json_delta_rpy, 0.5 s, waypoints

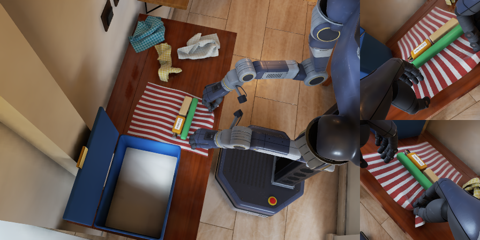R 373 -27 18, -6 16 -99, 94 34 -1, 0, tips 14 42 125, 22 52 126, 2 48 125, -12 47 121, -27 49 110. L 375 129 25, 2 0 -100, -99 10 -2, 38, tips 15 -21 124, 21 -73 126, 4 -73 125, -13 -74 122, -27 -76 110. Base. Camera 402 538 1233, 7 -37 -93, -97 -23 2

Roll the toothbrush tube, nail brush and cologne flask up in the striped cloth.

{"right": {"position": {"x": -0.1, "y": -0.4, "z": -0.3}, "thumb": {"thumb_x": 5.0, "thumb_y": 33.0, "thumb_z": -17.2}, "index": {"index_x": -3.1, "index_y": -20.7, "index_z": -9.9}, "middle": {"middle_x": 2.3, "middle_y": -8.8, "middle_z": -4.9}, "ring": {"ring_x": 0.1, "ring_y": 0.2, "ring_z": -0.3}, "little": {"little_x": -0.3, "little_y": 0.4, "little_z": 0.0}}, "left": {"position": {"x": -1.9, "y": -0.3, "z": -8.1}, "thumb": {"thumb_x": 0.1, "thumb_y": 0.2, "thumb_z": 0.0}, "index": {"index_x": 0.0, "index_y": -0.1, "index_z": 0.0}, "middle": {"middle_x": 0.0, "middle_y": -0.1, "middle_z": 0.0}, "ring": {"ring_x": 0.0, "ring_y": -0.1, "ring_z": 0.0}, "little": {"little_x": 0.1, "little_y": -0.2, "little_z": 0.0}}, "base": {"forward": -0.1, "left": 0.0, "turn_left": 0.0}}
